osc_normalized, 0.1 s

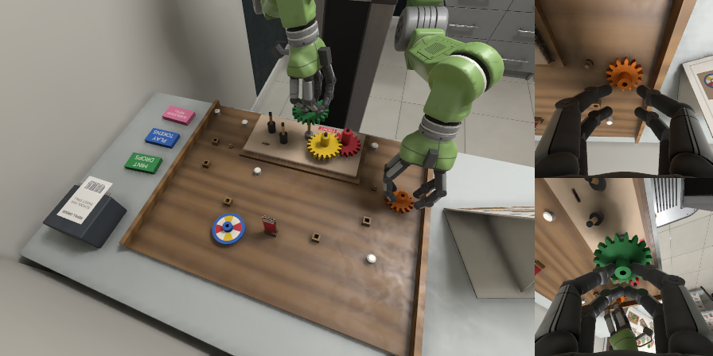R 363 21 159, 8 25 -96, -95 32 0, 16, tips 18 -17 146, 18 15 146, -18 7 143, -18 -7 143. L 485 257 69, 34 0 -94, 0 100 0, 33, tips 19 25 146, 18 -25 147, -18 -25 146, -18 25 147. Base. Camera 838 122 596, -48 -26 -84, -35 93 -9

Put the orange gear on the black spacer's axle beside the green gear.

[-0.001, -0.001, -0.005, 0.000, 0.001, 0.021, 0.98, 0.000, 0.000, 0.000, 0.000, 0.000, 0.000, 0.000, 0.000, 0.000, 0.000, 0.000, 0.000, 0.000, 0.001, -0.024, 0.000, 0.000, 0.000, 0.46, 0.000, 0.000, 0.000, 0.000, 0.000, 0.000, 0.000, 0.000, 0.000, 0.000, 0.000, 0.000, 0.000, 0.000, 0.000]
